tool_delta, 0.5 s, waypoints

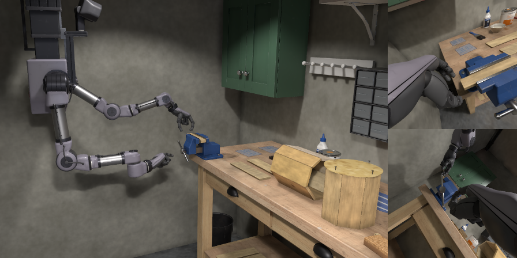R -121 646 1931, 75 54 38, 24 -76 60, 0, tips 33 78 94, 27 111 121, 5 41 64, -11 38 59, -27 36 54. L -41 511 2231, 15 94 -31, -91 0 -42, 50, tips 15 -15 124, 24 -80 125, 5 -79 125, -11 -40 64, -27 -38 57. Base. Camera 1531, 0 22 97, 100 -1 0

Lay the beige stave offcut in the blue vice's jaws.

R500501500500500500500t501500500i500501501m500500500r500500500l500500501 L468540448500518500511t500506500i500496500m500495500r500500501l500500502 B500500500
